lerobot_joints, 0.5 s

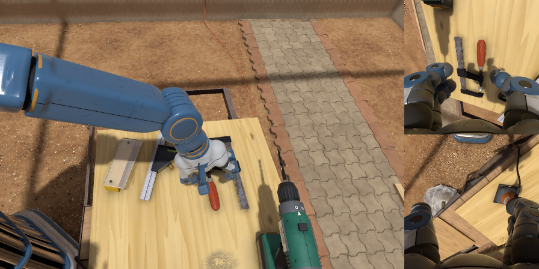R joints -21 47 9 71 -25 74 -53, 530 20 1133, 0 0 -100, 0 100 0, 115, tips 0 -72 116, 15 70 117, -15 70 117. L joints 1 57 -58 73 46 38 -15, 564 522 982, 29 22 -93, -64 -68 -36, 50, tips 0 37 116, 15 -35 117, -15 -36 117. Torso joints 246. Camera 675 252 1528, -28 51 -81, 81 58 8
{"right_j1.pos": -20.6, "right_j2.pos": 46.6, "right_j3.pos": 9.2, "right_j4.pos": 71.0, "right_j5.pos": -25.4, "right_j6.pos": 74.2, "right_j7.pos": -53.0, "right_grip.pos": 100, "right_thumb_x.pos": 0.0, "right_thumb_y.pos": -71.6, "right_thumb_z.pos": 115.8, "right_index_x.pos": 15.3, "right_index_y.pos": 70.4, "right_index_z.pos": 117.4, "right_middle_x.pos": -15.3, "right_middle_y.pos": 70.4, "right_middle_z.pos": 117.4, "left_j1.pos": 0.8, "left_j2.pos": 56.9, "left_j3.pos": -58.4, "left_j4.pos": 73.3, "left_j5.pos": 45.7, "left_j6.pos": 37.8, "left_j7.pos": -14.7, "left_grip.pos": 44, "left_thumb_x.pos": 0.0, "left_thumb_y.pos": 37.4, "left_thumb_z.pos": 116.3, "left_index_x.pos": 14.9, "left_index_y.pos": -35.4, "left_index_z.pos": 117.4, "left_middle_x.pos": -15.0, "left_middle_y.pos": -35.6, "left_middle_z.pos": 117.1, "t1.pos": 245.8}

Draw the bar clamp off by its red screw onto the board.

{"done": true}
